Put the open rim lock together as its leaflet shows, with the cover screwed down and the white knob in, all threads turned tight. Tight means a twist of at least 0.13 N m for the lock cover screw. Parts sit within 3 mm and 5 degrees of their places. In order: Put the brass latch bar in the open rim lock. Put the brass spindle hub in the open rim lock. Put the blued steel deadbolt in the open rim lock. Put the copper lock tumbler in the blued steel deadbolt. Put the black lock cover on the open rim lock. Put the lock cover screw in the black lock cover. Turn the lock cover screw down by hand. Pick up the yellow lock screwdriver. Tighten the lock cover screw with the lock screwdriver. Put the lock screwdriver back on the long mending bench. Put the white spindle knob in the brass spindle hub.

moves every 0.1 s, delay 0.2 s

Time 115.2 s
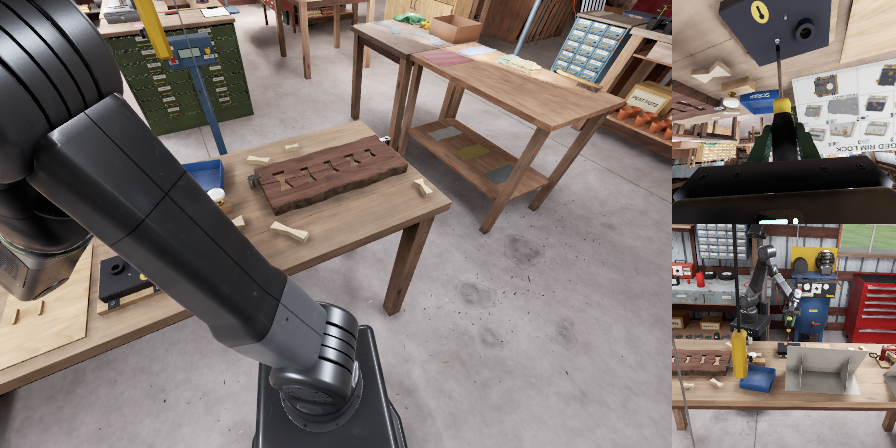C547 R371610364484562577402500479032e446514301

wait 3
R501501501
R500503501
R500504500
R501503500
R501502500
R501501500
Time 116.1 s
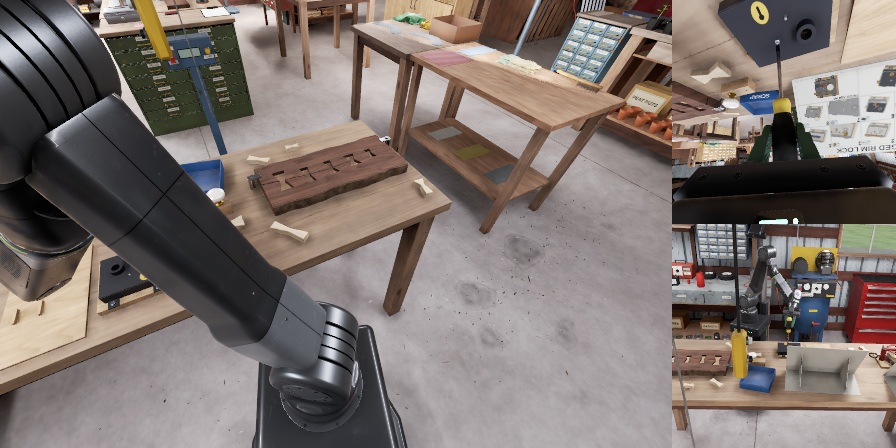C547 R370612364484562577402500480032e445515302

R501501500
R501501500
R501502500
hold
R501502500
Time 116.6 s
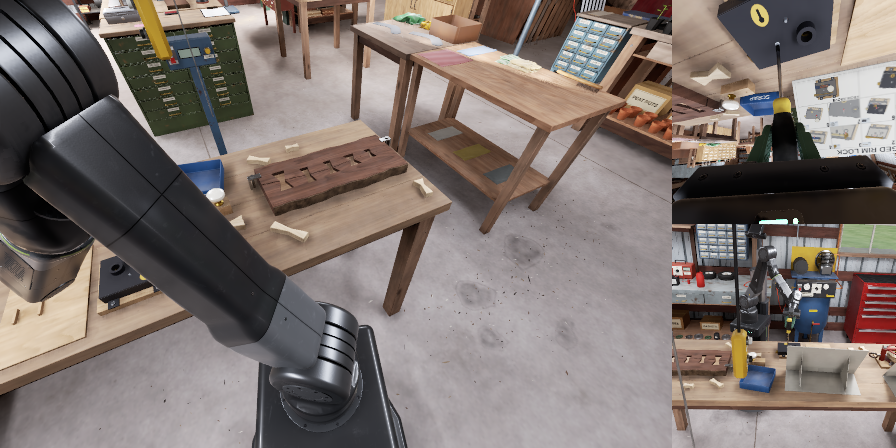C547 R370613364484562577402500480032e444515302

hold
hold
R501500500
R501498500
R502497500
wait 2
